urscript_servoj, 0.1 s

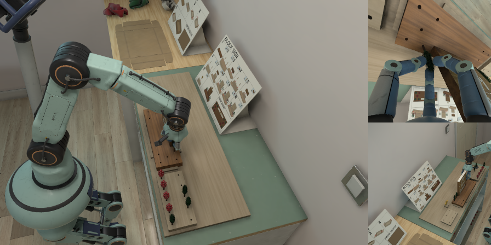R joints 12 11 107 21 57 -114, 420 -18 119, 0 28 -96, 0 96 28, 15, tips 0 -15 145, 13 8 145, -14 8 145. Torso joints 227. Base. Camera 257 -720 1033, 18 64 -74, 97 -25 2
servoj([0.2040, 0.1978, 1.8761, 0.3746, 0.9916, -1.9959])
rq_move(228)
set_thumb([0.000, -0.015, 0.145])
set_index([0.013, 0.008, 0.145])
set_middle([-0.014, 0.008, 0.145])
set_torso([0.227])
set_base([0.000, 0.000, 0.0000])

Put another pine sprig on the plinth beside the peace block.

servoj([0.2034, 0.2086, 1.8857, 0.3798, 0.9719, -2.0046])
rq_move(255)
set_thumb([0.000, 0.005, 0.133])
set_index([-0.012, -0.008, 0.126])
set_middle([0.012, -0.007, 0.126])
